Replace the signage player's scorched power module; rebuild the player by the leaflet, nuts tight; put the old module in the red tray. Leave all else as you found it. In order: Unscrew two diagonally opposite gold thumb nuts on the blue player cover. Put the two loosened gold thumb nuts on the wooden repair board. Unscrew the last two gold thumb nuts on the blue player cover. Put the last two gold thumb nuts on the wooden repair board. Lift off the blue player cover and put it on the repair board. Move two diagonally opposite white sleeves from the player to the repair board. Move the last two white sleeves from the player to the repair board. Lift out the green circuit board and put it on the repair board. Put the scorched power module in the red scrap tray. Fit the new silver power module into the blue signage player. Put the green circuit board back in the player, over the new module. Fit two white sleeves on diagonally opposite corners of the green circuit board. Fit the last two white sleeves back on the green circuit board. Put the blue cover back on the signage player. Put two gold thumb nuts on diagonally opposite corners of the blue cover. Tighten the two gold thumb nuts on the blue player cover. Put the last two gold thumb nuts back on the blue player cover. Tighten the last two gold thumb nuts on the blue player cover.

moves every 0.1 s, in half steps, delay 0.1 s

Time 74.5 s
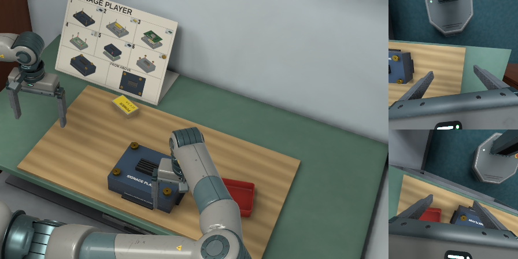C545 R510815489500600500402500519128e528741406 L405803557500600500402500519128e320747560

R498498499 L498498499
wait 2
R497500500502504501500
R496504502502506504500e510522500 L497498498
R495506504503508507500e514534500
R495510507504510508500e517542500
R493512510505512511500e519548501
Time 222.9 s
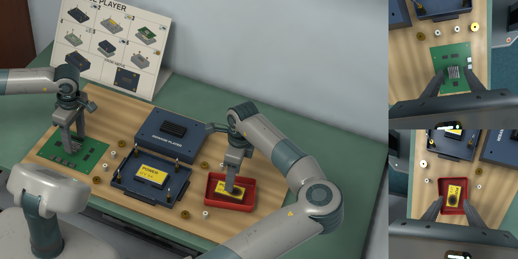C545 R548826525500600500532500595064e586753449 L425836564501600500461500408064e342772548

L492500501
hold
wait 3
L503498497
hold
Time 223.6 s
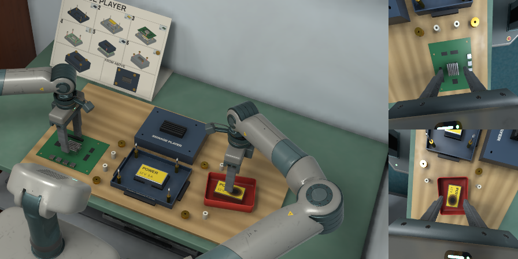C545 R548827525500600500532500595064e586753449 L424836565500600500461500408064e340773547

hold
hold
hold
L499514498500500500486
L500530500
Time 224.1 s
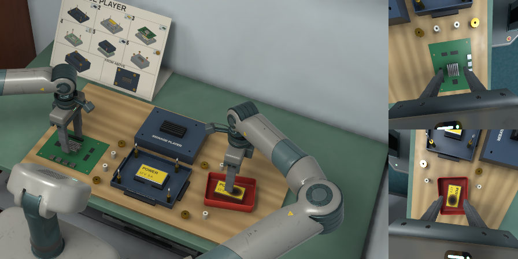C545 R548826525500600500532500595064e586753449 L424836565500600500461500408064e341773548

L499538498
L499534498
L499522498
hold
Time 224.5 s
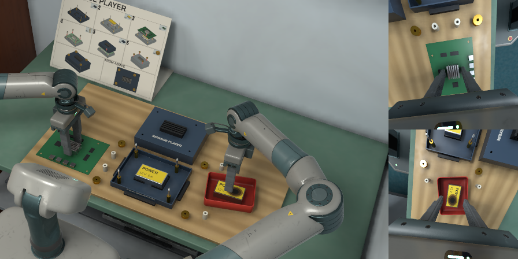C545 R548827525500600500532500595064e586753449 L424842565500600500461500408050e341775548

hold
hold
hold
L501498497500500500475
hold
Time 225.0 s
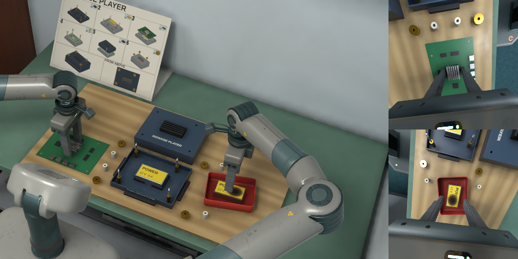C545 R548826525500600500532500595064e586753449 L424843565500600500461500408050e341776548

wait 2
L499496498
L499488498
L501476497
L507454495
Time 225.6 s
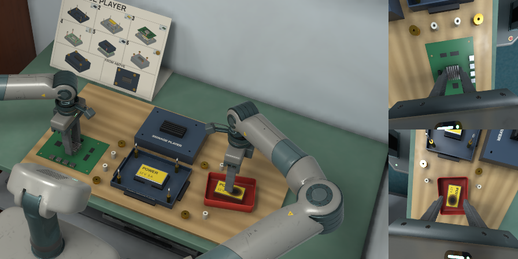C545 R548827525500600499532500595064e586753449 L424842565500600500461500408036e341776548

L519434489
L544418481e543458514
L570414469e568448520
L592422460
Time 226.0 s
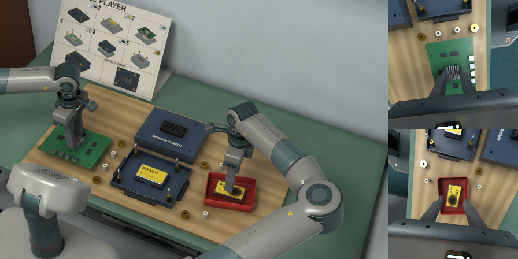C545 R548826525500600499532500595064e586753449 L428832564500600500462500408036e343772549

L606436453
L615450448
L620462445
L624470444
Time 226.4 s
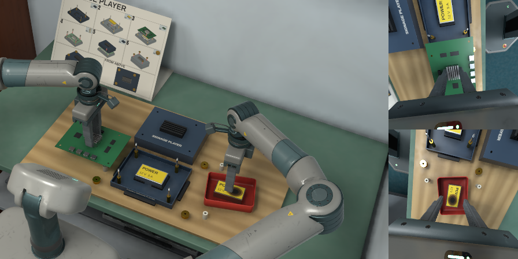C545 R548827525500600500532500595064e586753449 L444823557500600500462500408036e358765553

L625478445e627474512
L625486445
L624492444
L626498443
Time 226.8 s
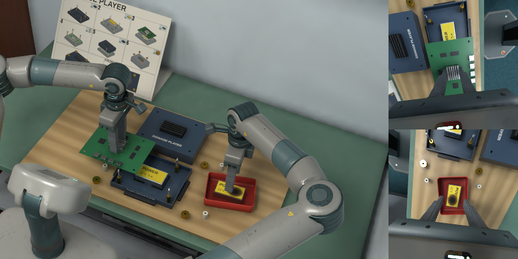C545 R548827525500600499532500595064e586753449 L464820548499600500462499408036e378760555

L623504446
L608512453
L587520460
L556522473
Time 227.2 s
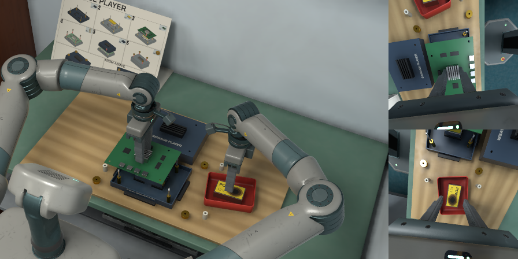C545 R548827525500600500532500595064e586753449 L483821540499600500461500408036e398759554

L529520485
hold
hold
hold
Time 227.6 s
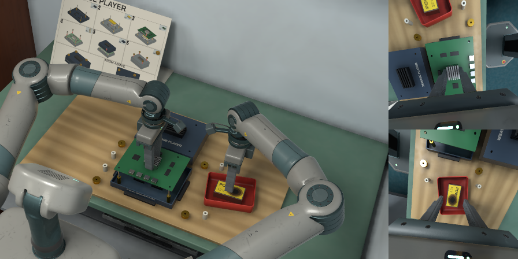C545 R548827525500600500532500595064e586753449 L489824538500600500461500408036e405761553

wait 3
L495498498
hold
hold
L496498500
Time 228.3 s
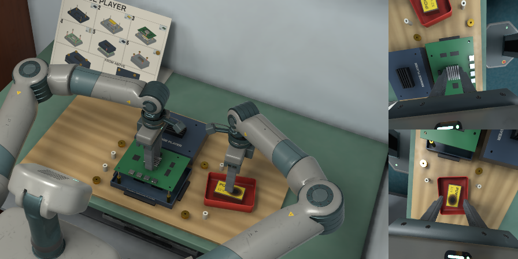C545 R548827525500600500532500595064e586753449 L489824538500600500461500408036e405761553

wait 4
L497500499
L497504499
L497510499
L497512499
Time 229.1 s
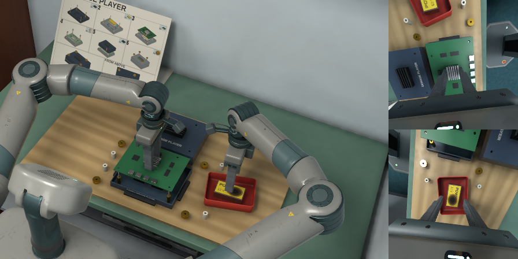C545 R548827525500600500532500595064e586753449 L488825538500600500461500408036e405761554

L497512499
L497512499
L497514499
L497514499
